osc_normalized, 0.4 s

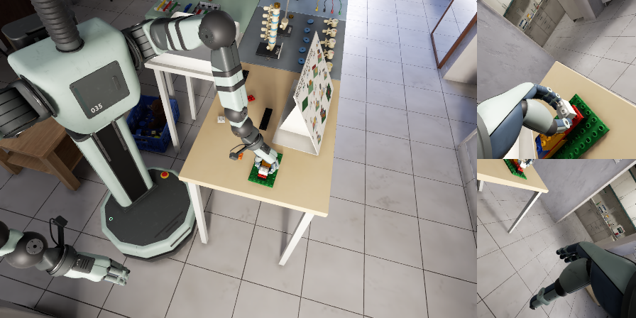R 453 -292 151, 0 0 -100, 82 57 0, 81, tips 13 -10 103, 18 89 104, 3 90 105, -11 90 102. L 531 273 64, -1 1 -100, -93 -37 0, 26, tips 13 -19 104, 20 -58 105, 6 -58 105, -8 -36 47. Base. Camera 806 -222 908, -36 45 -82, 75 66 3

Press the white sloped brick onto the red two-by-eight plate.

[0.000, 0.000, 0.000, 0.000, 0.000, 0.000, -1.00, 0.000, 0.000, 0.000, 0.000, 0.000, 0.000, 0.000, 0.000, 0.000, 0.000, 0.000, 0.000, 0.000, 0.009, -0.003, 0.000, 0.000, 0.000, 0.71, 0.000, 0.000, 0.000, 0.000, 0.000, 0.000, 0.000, 0.000, 0.000, 0.000, 0.000, 0.000, 0.000, 0.000, 0.000]
